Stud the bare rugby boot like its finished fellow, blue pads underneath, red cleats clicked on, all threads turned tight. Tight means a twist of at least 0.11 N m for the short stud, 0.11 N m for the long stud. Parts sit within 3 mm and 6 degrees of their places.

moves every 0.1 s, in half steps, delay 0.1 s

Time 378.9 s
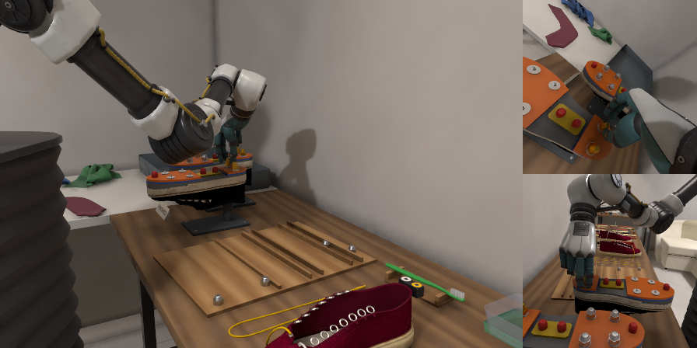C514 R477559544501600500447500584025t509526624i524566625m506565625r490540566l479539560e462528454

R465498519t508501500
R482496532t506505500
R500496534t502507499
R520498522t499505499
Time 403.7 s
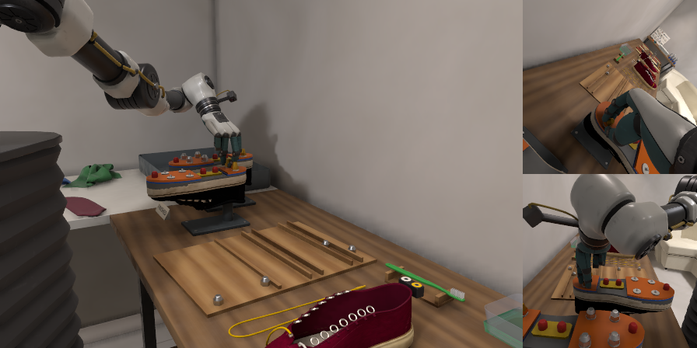C514 R479561543501600500567499426010t508533623i523553622m506563626r490542556l478542551e431507487

hold
Ri500504501m499505500
Rm499506500
R496496488i500504501m499507500
R497494486499498502500i500504501
R497496486499478502500m499507500
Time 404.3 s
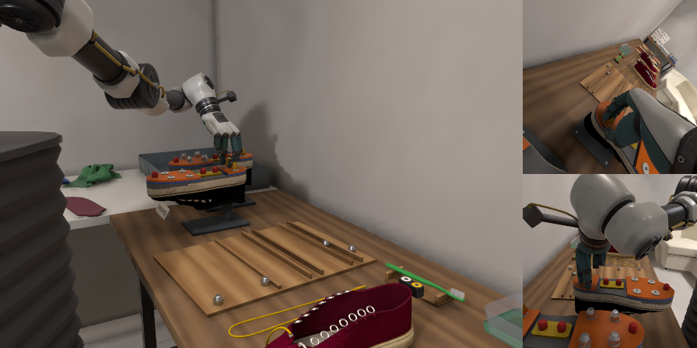C514 R479561544501600500567500426014t508531623i523555622m506565625r490542556l478542551e431508487

R498496487500454500500m499507500
R498498489500440500500m500508501
R497500490499428502500m500509502
R498502495499410502500
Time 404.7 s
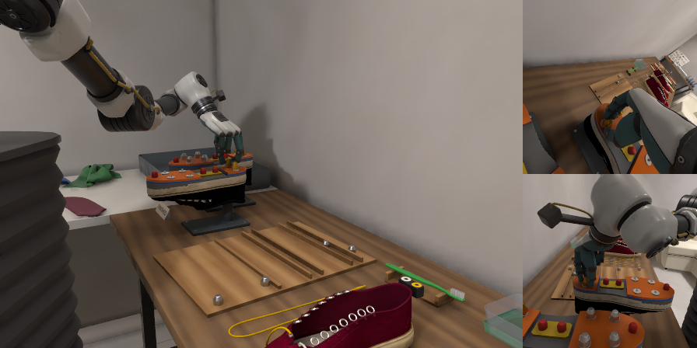C514 R479560542500600500590500456019t508531623i523558623m505571625r490542556l478542551e429522477

R496502499500394500500t504499500i500504501m501500500r500500502l500499502
R496502499500386500500t507498501i500506502m501495499r500498510l501497509
R496500499500382500500m501494499
R498496499501380498500m501495500r500499507
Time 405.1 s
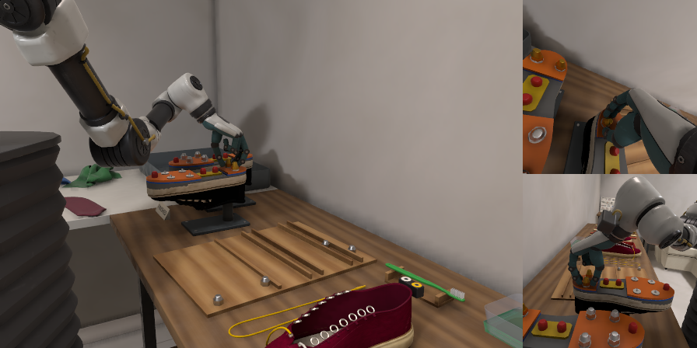C514 R478561542499600499595501532022t514529624i523564625m506569625r490540564l479539558e431537461

R498496499503380499500t501501500m501500500
R498496499502380501500t501509498i500496499m500497499r500501499l500501499
R497494497500396500500t502517495i499492497m499494497r500500497l500500497
R496494499500436500500t502518494i499491497m499492497r500500497l501500497
